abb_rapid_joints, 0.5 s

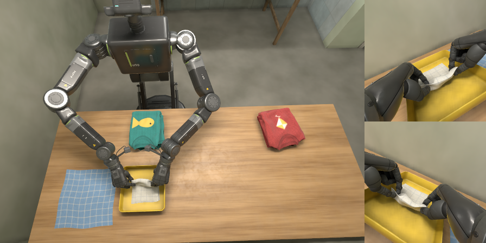R joints 92 28 -118 77 35 -19 99, 654 -79 41, 17 39 -91, 97 9 22, 0, tips 14 40 125, 17 53 126, 6 45 63, -10 43 56, -22 42 51. L joints 62 22 -66 74 38 -41 53, 653 22 42, 16 -39 -91, -97 12 -22, 0, tips 15 -40 123, 18 -55 124, 6 -45 63, -10 -43 56, -22 -42 51. Torso joints 271. Base. Camera 802 171 1074, -42 2 -91, 5 100 -1
T_ROB_R: MoveAbsJ [92.0,27.9,-118.3,76.6,35.1,-19.0,98.6], vmax, fine, tool0;
T_ROB_R: g_MoveTo 0.0;
T_ROB_R: Set_thumb [13.9,40.4,124.9];
T_ROB_R: Set_index [17.3,53.4,126.2];
T_ROB_R: Set_middle [6.4,44.7,62.7];
T_ROB_R: Set_ring [-10.5,42.8,56.0];
T_ROB_R: Set_little [-21.9,41.5,51.1];
T_ROB_L: MoveAbsJ [61.9,21.9,-66.1,73.9,37.9,-40.8,53.4], vmax, fine, tool0;
T_ROB_L: g_MoveTo 0.0;
T_ROB_L: Set_thumb [15.2,-39.7,122.7];
T_ROB_L: Set_index [18.0,-54.5,124.2];
T_ROB_L: Set_middle [6.4,-45.1,62.6];
T_ROB_L: Set_ring [-10.0,-43.2,55.9];
T_ROB_L: Set_little [-21.8,-41.7,51.2];
Set_torso [270.6];
Set_base [0.0,0.0,0.0];

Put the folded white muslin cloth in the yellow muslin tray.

T_ROB_R: MoveAbsJ [92.9,27.6,-119.5,76.5,37.7,-18.8,97.5], vmax, fine, tool0;
T_ROB_R: Set_thumb [17.2,63.3,115.4];
T_ROB_R: Set_index [20.5,29.4,115.2];
T_ROB_R: Set_middle [6.4,44.0,63.3];
T_ROB_R: Set_ring [-10.7,43.1,55.7];
T_ROB_R: Set_little [-21.1,40.6,52.0];
T_ROB_L: MoveAbsJ [62.0,21.9,-66.2,73.7,39.0,-41.1,53.0], vmax, fine, tool0;
T_ROB_L: Set_thumb [17.7,-55.1,116.5];
T_ROB_L: Set_index [19.5,-39.0,117.2];
T_ROB_L: Set_middle [6.3,-44.3,62.7];
T_ROB_L: Set_ring [-10.4,-42.8,55.7];
T_ROB_L: Set_little [-21.4,-41.7,51.2];
